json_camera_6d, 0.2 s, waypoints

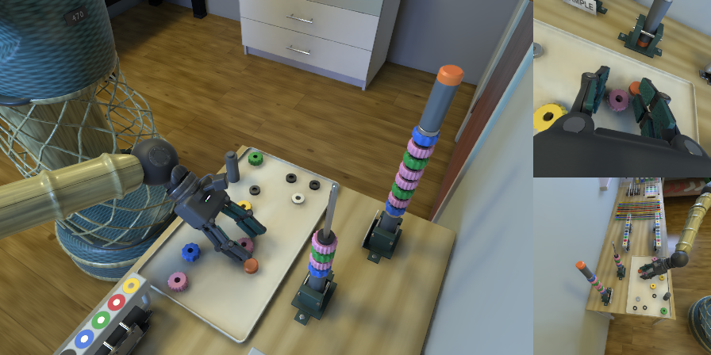R -41 125 722, 71 66 25, -43 68 -59, 51. Camera 663, -2 -66 -75
{"arm": {"position": [-0.041, 0.125, 0.722], "rotation": [0.561, -0.311, -0.767, -0.431, 0.681, -0.592], "gripper": 0.051}}

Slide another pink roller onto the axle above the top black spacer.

{"arm": {"position": [-0.041, 0.124, 0.721], "rotation": [0.562, -0.311, -0.767, -0.431, 0.681, -0.592], "gripper": 0.029}}
